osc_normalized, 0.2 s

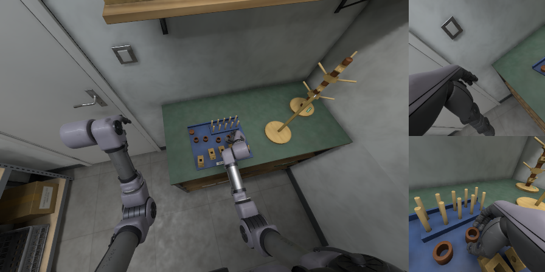R 551 -246 41, 37 29 -88, 64 -77 1, 36, tips 15 21 124, 23 72 126, 5 72 125, -11 40 66, -27 37 59. L 564 264 287, 0 0 -100, -100 0 0, 96, tips 15 12 123, 26 -105 124, 5 -106 125, -16 -106 122, -40 -102 103. Base. Camera 221 -13 818, 43 -9 -90, -21 -98 0

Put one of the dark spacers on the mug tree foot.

[0.007, 0.000, -0.008, 0.000, 0.000, 0.000, 0.42, 0.000, 0.016, 0.000, -0.002, -0.031, 0.000, 0.000, -0.024, 0.000, 0.000, 0.000, 0.000, 0.000, 0.000, 0.000, 0.000, 0.000, 0.000, 0.000, 0.000, 0.000, -1.00, 0.000, 0.000, 0.000, 0.000, 0.000, 0.000, 0.000, 0.000, 0.000, 0.000, 0.000, 0.000, 0.000, 0.000, 0.000, 0.000, 0.000, 0.000]
